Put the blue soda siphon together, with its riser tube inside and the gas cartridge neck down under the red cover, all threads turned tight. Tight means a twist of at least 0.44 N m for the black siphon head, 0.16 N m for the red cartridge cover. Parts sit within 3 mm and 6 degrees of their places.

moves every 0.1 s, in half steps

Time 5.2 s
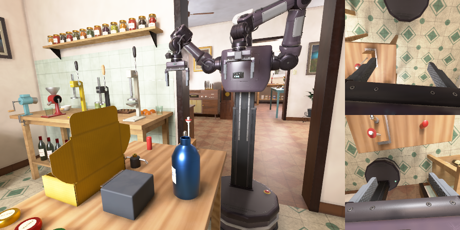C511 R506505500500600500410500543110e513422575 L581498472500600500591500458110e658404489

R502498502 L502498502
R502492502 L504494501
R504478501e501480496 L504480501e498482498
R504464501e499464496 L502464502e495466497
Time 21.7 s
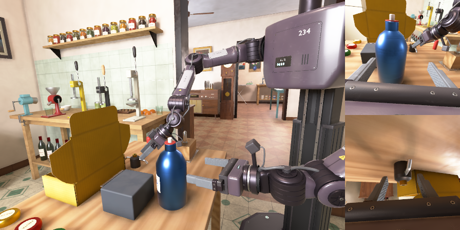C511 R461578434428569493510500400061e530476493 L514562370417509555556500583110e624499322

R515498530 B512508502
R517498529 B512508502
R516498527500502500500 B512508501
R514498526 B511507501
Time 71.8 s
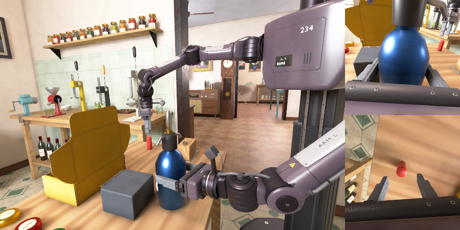C511 R464564481500600500499500400060e529464503 L493566375421509561561500579089e605507328

R507552503
R507562503
R504558501
R504546499
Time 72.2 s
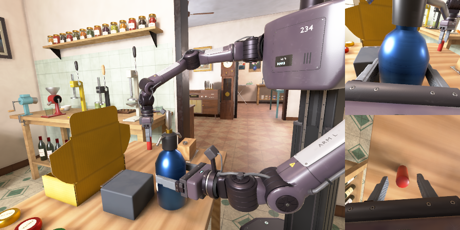C511 R464578482501600500499500400060e528470499 L493566375421509561561500579089e605507328

R504532499500500502460
R504516499500500502460
R504502501500500500460
hold
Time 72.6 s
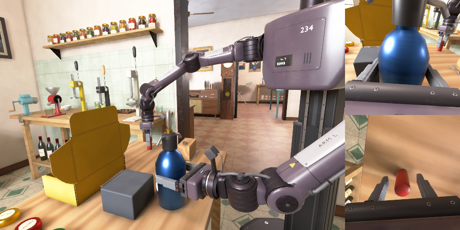C511 R464583481500600500499500400059e527473497 L493566375421509561561500579089e605507328

R504496499500500500460
R504496499500500502462
hold
R502498500500500500500
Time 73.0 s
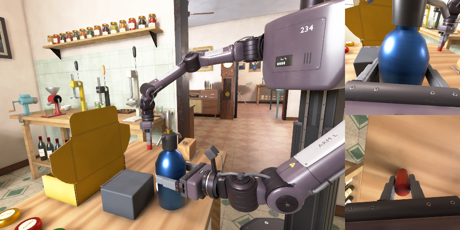C511 R464582482500600500499500400028e528473498 L493566375421509561561500579089e605507328

R503494497500498500500
R509472484500492500500
R511448465500484500500
R517430439500472500500
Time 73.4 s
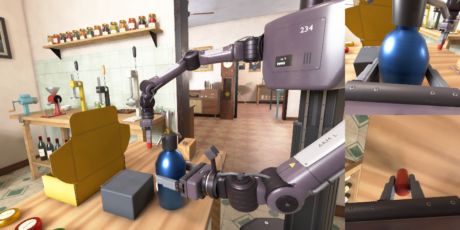C511 R465577478500600500506500400028e528470499 L493566375421509561561500579089e605507328

R521420418500464500500
R521416409500460500500
R523416409500460498500e490454465
R523418409500460498500
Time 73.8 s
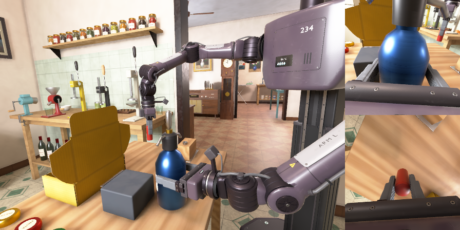C511 R469559458500600500535500406028e527459497 L493566375421509561561500579089e605508328

R521416409502458500500
R523416407500458500500
R523418409500460500500
R523418409500460500500
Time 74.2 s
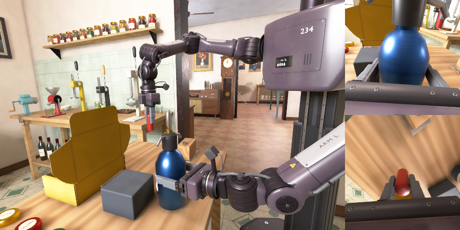C511 R473543441500600500560500420028e526450488 L493566375421509561561500579089e605508328

R525420407500460500500
R527424406500458498500e503448420
R530428403500458500500e509444412
R533434399500458500500e515456409
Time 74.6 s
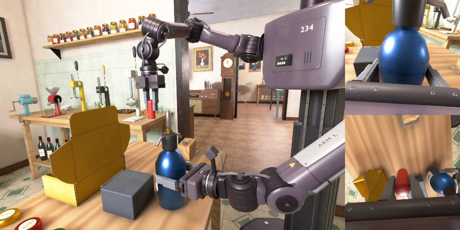C511 R479524417500600500584500446028e527438473 L493566375421509561561500579089e605507329

R537444398500458500500e522464405
R539448395500458500500e528470402
R542454394500458500500e532482401
R546462394498458500500
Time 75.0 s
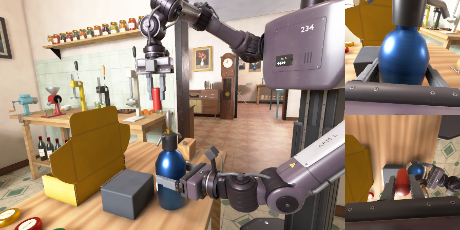C511 R487512393500600500597500476028e533431453 L493566375421509561561500579089e605507329

R547470398498460500500
R539480418500468500500
R530488442500476500500
R516494472
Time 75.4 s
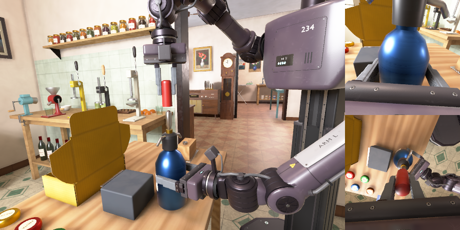C511 R495508374500600501600500502028e541431436 L493566375421509561561500579089e605507329

hold
R503500505
hold
hold
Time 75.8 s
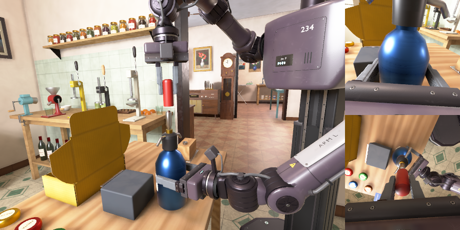C511 R496507373500600500600500503028e542431435 L493566375421509561561500579089e605507329

hold
R503500505
R504502509
hold
hold
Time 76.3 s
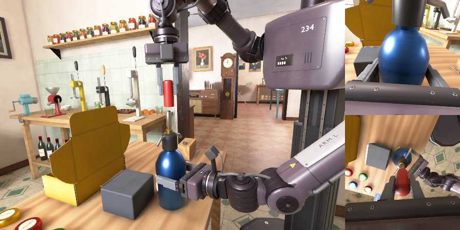C511 R496508373500600500600500503028e541431436 L493566375421509561561500579089e605507329

hold
R501514504
R499530504
R501544504500498500500
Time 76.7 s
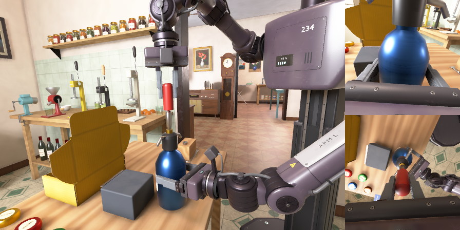C511 R495511373500600500600500503028e540432436 L493566375421509561561500579089e605507329

R503550503
R503550503
R503542503
R505528503
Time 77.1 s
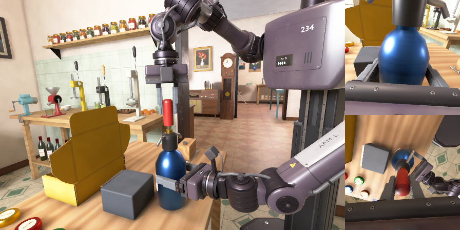C511 R495522374500600500600500504028e537437437 L493566375421509561561500579089e605507329

R505514503
R503510503
R503510503500504500500
R503506503500516500500
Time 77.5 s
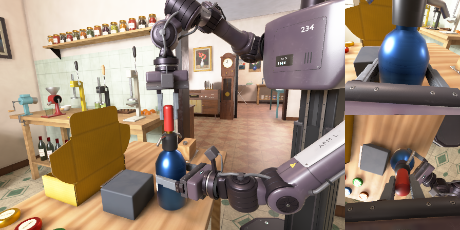C511 R495525374500600500600500502028e536439437 L493566375421509561561500579089e605507329

R502500502500532500500
R503500503500546500500
R503500503500558500500
R503500503500570500500
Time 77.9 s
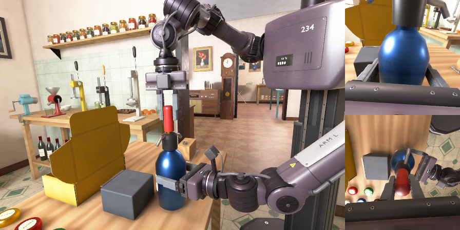C511 R495525374500600500597500475028e535441437 L493566375421509561561500579089e605507329

R503500503500582500500e502512489
R503500503500594500500e504504491
R502500502500602500500e505504487
R502500502500608502500e504506489
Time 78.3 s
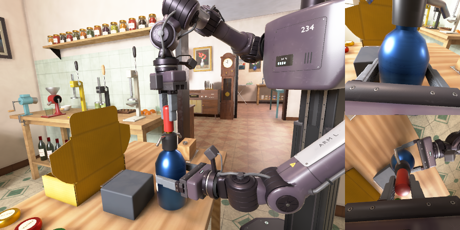C511 R495525373501600500561500421028e535442436 L493566375421509561561500579089e605507328

R503500503500608502500e502508491
R503500503500608500500e501508494
R503500503500608500500e502506491
R503500503500608500500e502506491
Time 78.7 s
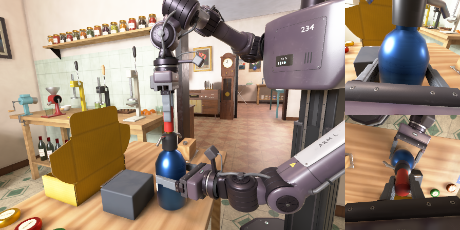C511 R496525373501600500472500404028e535442437 L493566375421509561561500579089e605507328

R503500503500608500500e502506491
R501500504500608500500e503506487
R501500504500608500500e502508489
R503500503500608500500e502508491
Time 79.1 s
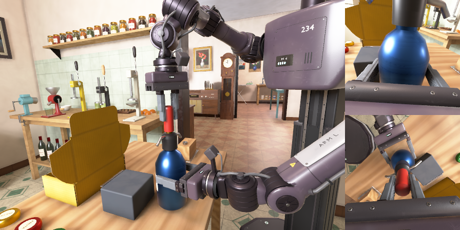C511 R495525373501600499415500447028e535442437 L493566375421509561561500579089e605507328

R503500503500606500500e502508491
R501500504500606500500e502508489
R501500504500608500500e504506489
R503500505500608500500e502506491
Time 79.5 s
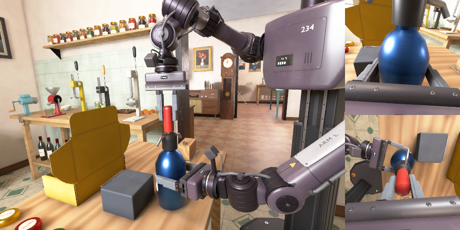C511 R495526373500600499407500536028e535442437 L493566375421509561561500579089e605507328

R503500505500608500500e502506491
R503500505500608500500
R503500503500606500500e500514492
R503500503500596500500
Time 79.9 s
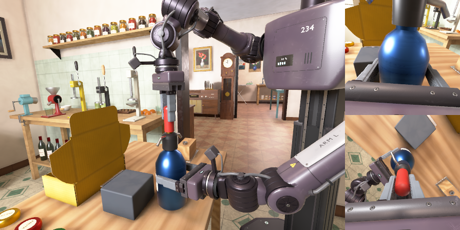C511 R495526373500600500454500589028e534443437 L493566375421509561561500579089e605507328

R503500503500580500500e502514489
R503500505500548500500
hold
hold
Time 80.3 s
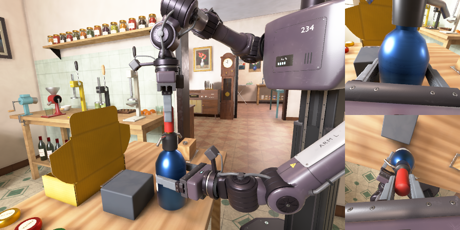C511 R495526373500600500501500600028e534444437 L493566375421509561561500579089e605507328

hold
R503500503500500500512
hold
hold
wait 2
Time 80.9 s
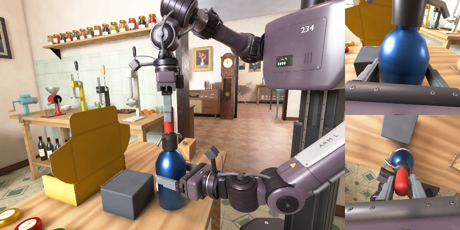C511 R495526373500600500501500600040e534444437 L493566375421509561561500579089e605507328

hold
R505498503500480500500
R505498503500446500500
R503498503500416500500
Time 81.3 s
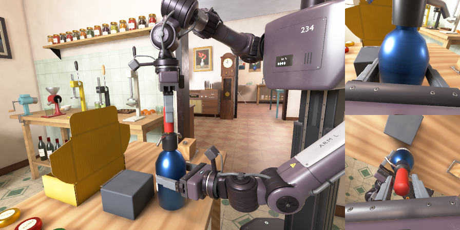C511 R495526373500600500481500598040e534444437 L493566375421509561561500579089e605507328

R502498502500398500500e513482487
R502498502500388500500
R505498503500386500500
R503498503500388500500
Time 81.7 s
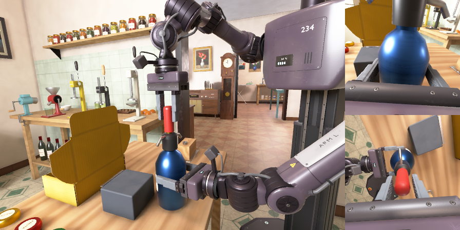C511 R495526373500600500415500553040e537438437 L493566375421509561561500579089e605507328

R501498504500388500500e504504491
R503500503500386500500e500510492
R503500503500386500500e503506493
R505498503500386500500e503506493
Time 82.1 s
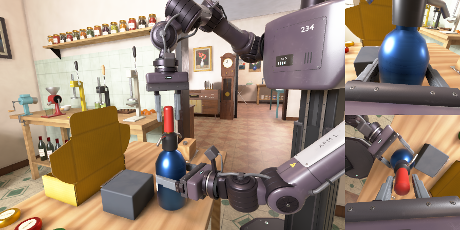C511 R495526373500600500405500468040e537438436 L493566375421509561561500579089e605507328

R503498503500386500500e502508491
R503498503500388500500e502508491
R503500503500388500500e503506493
R503500503500386500500e501508494
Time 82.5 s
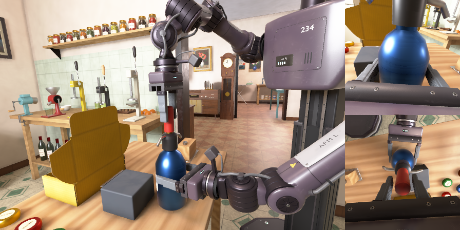C511 R495526373500600500463500407040e537438436 L493566375421509561561500579089e605507328

R503498503500386500500e501510494
R503498503500386500500e503506493
R502498502498386500500e503504493
R502498502498386500500e501506494
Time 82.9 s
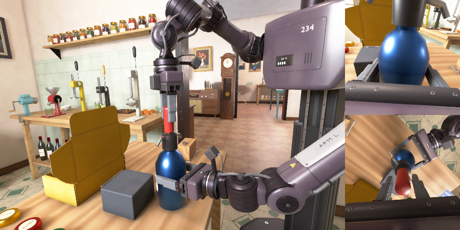C511 R495526373500600500548500412040e537437436 L493566375421509561561500579089e605507328

R503498503500386500500e502508491
R503498503500388500500e502508491
R503498503500388500500e502508491
R503498503500392500500e502506491
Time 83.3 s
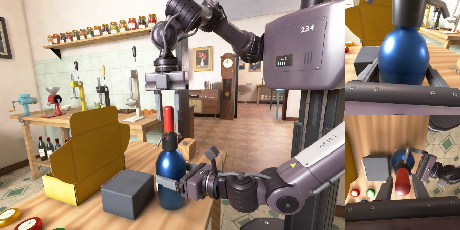C511 R495526373500600500598500481040e537437436 L493566375421509561561500579089e605507328

R503500503500404500500e502506491
R503500503500432500460
R503498503500470500500
hold
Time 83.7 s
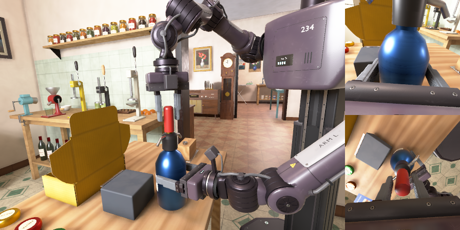C511 R495526373500600500595500531040e537437436 L493566375421509561561500579089e605507328

hold
R503500503500500500500
hold
hold
hold
